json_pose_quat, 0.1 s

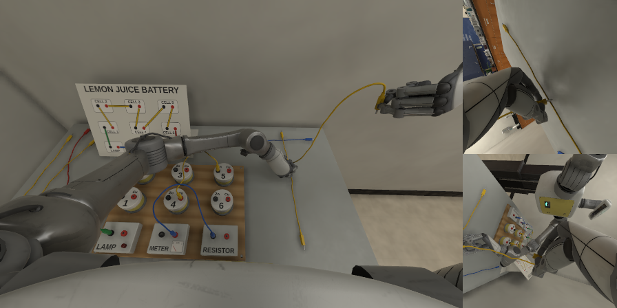R 456 -325 376, 49 69 -53, -82 58 0, 0, tips 18 40 122, 19 61 123, 7 47 72, -11 45 64. L 509 -227 27, 51 -67 -55, 86 41 31, 0, tips 18 -40 122, 19 -62 123, 7 -47 75, -11 -43 66. Base. Camera 128 0 615, 59 2 -81, 4 -100 0
{"right": {"position": [0.456, -0.325, 0.376], "rotation": [0.429, -0.403, 0.777, 0.223], "gripper": 0.000, "thumb": [0.018, 0.040, 0.122], "index": [0.019, 0.061, 0.123], "middle": [0.007, 0.047, 0.072], "ring": [-0.011, 0.045, 0.064]}, "left": {"position": [0.509, -0.227, 0.027], "rotation": [0.459, 0.530, 0.702, -0.128], "gripper": 0.000, "thumb": [0.018, -0.040, 0.122], "index": [0.019, -0.062, 0.123], "middle": [0.007, -0.047, 0.075], "ring": [-0.011, -0.043, 0.066]}, "base": [0.000, 0.000, 0.000]}

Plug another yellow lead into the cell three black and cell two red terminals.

{"right": {"position": [0.456, -0.325, 0.377], "thumb": [0.017, 0.044, 0.121], "index": [0.019, 0.058, 0.122], "middle": [0.007, 0.048, 0.072], "ring": [-0.011, 0.045, 0.063]}, "left": {"thumb": [0.018, -0.052, 0.118], "index": [0.021, -0.051, 0.118], "middle": [0.007, -0.047, 0.072], "ring": [-0.011, -0.044, 0.063]}}
